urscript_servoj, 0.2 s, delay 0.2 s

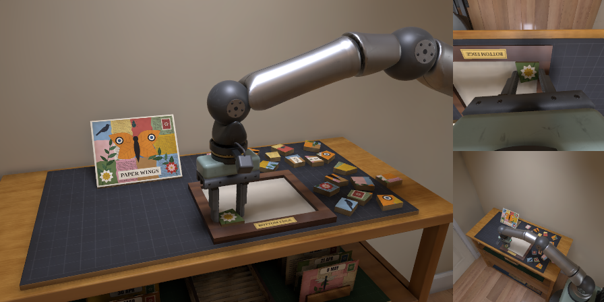R joints 11 63 16 46 -15 73 -94, 743 -66 40, 0 0 -100, 100 9 0, 43. Torso joints 471. Base. Camera 942 545 449, -28 -87 -40, -95 30 1
servoj([0.1995, 1.0923, 0.2821, 0.8043, -0.2617, 1.2747, -1.6443])
rq_move(156)
set_torso([0.471])
set_base([0.000, 0.000, 0.0000])

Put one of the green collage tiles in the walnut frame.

servoj([0.1981, 1.0953, 0.2819, 0.8013, -0.2619, 1.2744, -1.6437])
rq_move(121)
set_base([0.000, 0.000, 0.0002])
